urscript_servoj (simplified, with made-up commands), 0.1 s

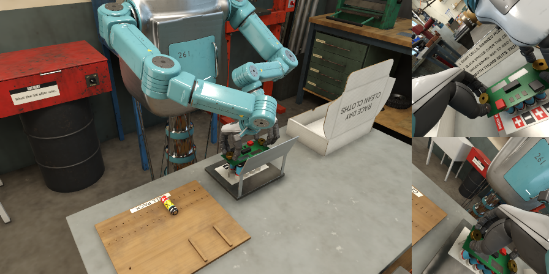R joints 79 9 -96 54 112 -99 -130, 429 -84 977, 0 1 -100, -100 9 1, 27, tips 15 26 125, 24 68 125, 6 68 125. L joints 50 21 -73 111 15 -97 81, 435 51 977, 0 -1 -100, -99 -13 0, 27, tips 15 -26 124, 24 -68 125, 7 -68 125. Torso joints 423. Base. Camera 994 -622 1557, -66 51 -55, 61 79 0
right: servoj([1.3725, 0.1495, -1.6704, 0.9422, 1.9566, -1.7256, -2.2654])
right: rq_move(183)
right: set_thumb([0.015, 0.026, 0.125])
right: set_index([0.024, 0.068, 0.125])
right: set_middle([0.006, 0.068, 0.125])
left: servoj([0.8812, 0.3675, -1.2816, 1.9382, 0.2679, -1.6990, 1.4140])
left: rq_move(183)
left: set_thumb([0.015, -0.026, 0.124])
left: set_index([0.024, -0.068, 0.125])
left: set_middle([0.007, -0.068, 0.125])
set_torso([0.423])
set_base([0.000, 0.000, 0.0000])

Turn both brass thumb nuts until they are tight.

right: servoj([1.3792, 0.1414, -1.6793, 0.9450, 1.9418, -1.7324, -2.2760])
right: set_index([0.024, 0.067, 0.125])
right: set_middle([0.006, 0.067, 0.125])
left: servoj([0.8824, 0.3501, -1.2852, 1.9274, 0.2557, -1.7314, 1.4314])
left: rq_move(184)
